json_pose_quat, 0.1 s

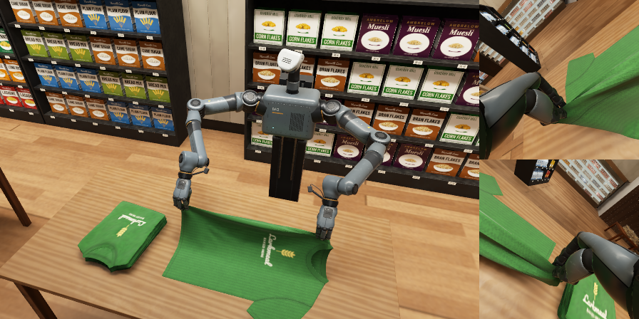R 679 -362 194, 1 0 -100, 100 -1 1, 0, tips 15 37 124, 24 49 125, 6 50 125, -13 48 121. L 678 241 195, 0 0 -100, -100 0 0, 0, tips 16 -34 124, 24 -52 125, 6 -51 125, -13 -49 121. Base. Camera 1628 168 1253, -77 -22 -60, -28 96 0
{"right": {"position": [0.679, -0.362, 0.194], "rotation": [0.004, 0.710, 0.704, 0.001], "gripper": 0.000, "thumb": [0.015, 0.037, 0.124], "index": [0.024, 0.049, 0.125], "middle": [0.006, 0.050, 0.125], "ring": [-0.013, 0.048, 0.121]}, "left": {"position": [0.678, 0.241, 0.195], "rotation": [0.000, -0.706, 0.709, -0.002], "gripper": 0.000, "thumb": [0.016, -0.034, 0.124], "index": [0.024, -0.052, 0.125], "middle": [0.006, -0.051, 0.125], "ring": [-0.013, -0.049, 0.121]}, "base": [0.000, 0.000, 0.000]}

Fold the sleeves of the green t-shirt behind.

{"right": {"position": [0.694, -0.362, 0.216], "rotation": [0.005, 0.710, 0.704, 0.001], "thumb": [0.023, 0.077, 0.102], "index": [0.022, 0.025, 0.112], "middle": [0.006, 0.037, 0.117], "ring": [-0.013, 0.048, 0.120]}, "left": {"position": [0.693, 0.240, 0.217], "rotation": [0.001, -0.706, 0.709, -0.002], "thumb": [0.022, -0.076, 0.102], "index": [0.022, -0.026, 0.112], "middle": [0.006, -0.038, 0.118], "ring": [-0.012, -0.048, 0.121]}}
